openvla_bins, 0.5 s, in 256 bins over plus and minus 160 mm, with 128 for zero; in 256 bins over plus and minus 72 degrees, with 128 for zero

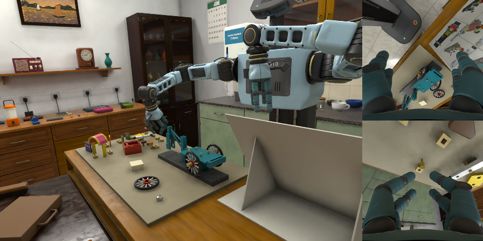R -118 49 1224, 20 81 55, -92 -4 38, 23, tips 18 -20 131, 19 20 131, -19 20 131, -19 -20 131. L 266 -55 778, 13 97 22, -21 24 -95, 112, tips 19 66 131, 19 -66 131, -19 -66 131, -19 66 131. Base. Camera 404, -6 -97 -23

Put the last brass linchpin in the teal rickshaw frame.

131 142 133 127 129 128 52 128 128 128 128 128 128 128 128 128 128 128 128 128 128 128 128 128 128 255 128 128 128 128 128 128 128 128 128 128 128 128 128 128 128
